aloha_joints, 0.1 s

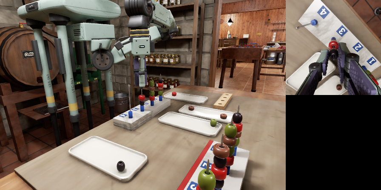R joints -41 112 71 117 62 96 54, 581 -159 154, 0 0 -100, -69 72 0, 16. Torso joints 607. Base. Camera 942 -661 291, -55 78 -29, 82 57 -3
[-0.707, 1.949, 1.243, 2.050, 1.087, 1.669, 0.945, 0.13, 0.607, 0.000, 0.000, 0.000]

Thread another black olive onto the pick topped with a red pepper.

[-0.708, 1.926, 1.277, 2.080, 1.122, 1.640, 0.934, 0.11, 0.607, 0.000, 0.000, 0.000]
